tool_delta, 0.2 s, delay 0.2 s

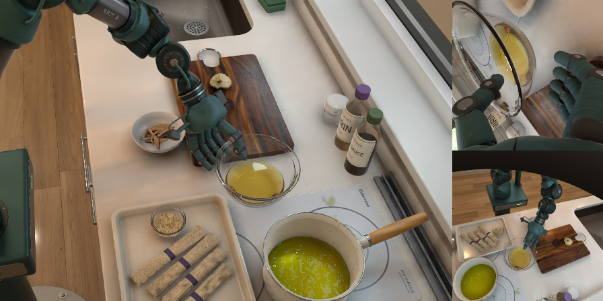R 59 941 800, 52 75 -41, -59 66 46, 69, tips 0 -44 144, 35 42 146, 12 44 147, -12 42 147, -35 42 147. Camera 999, 4 76 65, 100 -6 0

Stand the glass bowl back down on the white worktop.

R501501493500500499509t500500500i500500500m500500500r500519499l500508500
